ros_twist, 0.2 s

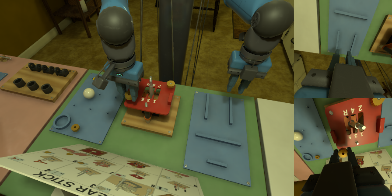R 437 -47 164, 0 -1 -100, 6 100 -1, 29. L 312 276 147, 0 0 -100, -1 -100 0, 24. Base. Camera 738 123 558, -59 -22 -77, -28 96 -6

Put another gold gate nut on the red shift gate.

right_twist: {linear: {x: -0.016, y: 0.156, z: -0.009}, angular: {x: 0.03, y: 0.02, z: 1.08}}
right_gripper: {position: 0.020}
left_twist: {linear: {x: 0.000, y: 0.000, z: 0.000}, angular: {x: 0.00, y: 0.00, z: 0.00}}
left_gripper: {position: 0.024}
cmd_vel: {linear: {x: 0.000, y: 0.000}, angular: {z: 0.00}}
